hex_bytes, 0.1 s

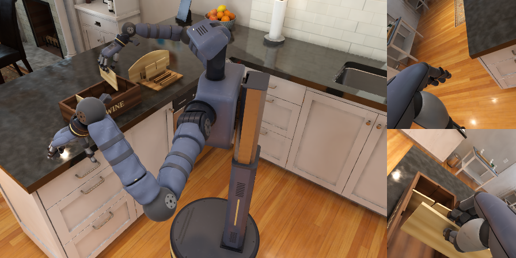R -417 720 1392, -18 98 -7, -74 -18 -65, 0, tips 16 44 123, 23 59 124, 3 59 126, -12 65 122, -27 67 109. L -354 642 682, 0 100 0, 96 0 -28, 96, tips 15 12 123, 21 -106 124, 4 -106 125, -13 -107 122, -28 -104 102. Base. Camera 1860, 0 62 79, 100 -1 0

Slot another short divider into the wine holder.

8148C783F7FD82271FFF0800800800800800800800800800800800800800800800800800800800800800000800800800800800800800800800800800800800800800800800800
